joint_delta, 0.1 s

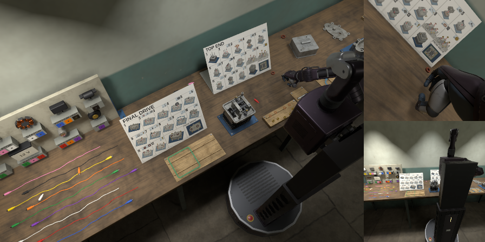R joints 32 68 -76 98 13 -33 73, 424 -327 44, 0 -3 -100, 100 0 0, 9, tips 14 24 91, 15 55 92, 5 36 62, -8 34 56, -18 33 50. Torso joints 796. Base. Camera -152 649 1407, 44 -20 -88, -49 -87 -5

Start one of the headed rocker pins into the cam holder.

R493507503506491504509501t500500500i499500500m500500500r500500500l499500500 B477489500
